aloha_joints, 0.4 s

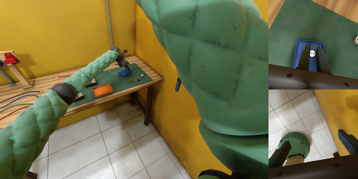R joints 131 -18 136 128 -110 -45 -86, 555 -460 155, 0 0 -100, 0 -100 0, 110. L joints 72 -1 -67 46 74 -63 153, 1036 -211 47, 22 -48 -85, -91 -41 0, 15. Torso joints 638. Camera 146 -24 601, 71 -20 -67, -27 -96 0
[1.252, -0.012, -1.175, 0.801, 1.300, -1.103, 2.677, 0.13, 2.294, -0.317, 2.374, 2.243, -1.911, -0.792, -1.499, 1.00, 0.638]

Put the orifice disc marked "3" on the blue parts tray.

[1.248, -0.007, -1.173, 0.804, 1.300, -1.103, 2.673, 0.12, 2.294, -0.318, 2.374, 2.243, -1.911, -0.792, -1.499, 1.00, 0.638]
